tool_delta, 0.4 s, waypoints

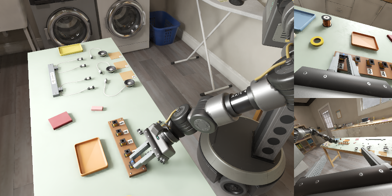R 278 339 1178, -50 14 -85, -86 3 51, 110. L -35 617 398, -75 58 -32, -39 0 92, 24. Camera 654, 0 66 75, 100 0 0

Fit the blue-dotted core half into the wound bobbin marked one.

R500500500 L495500504500500500476
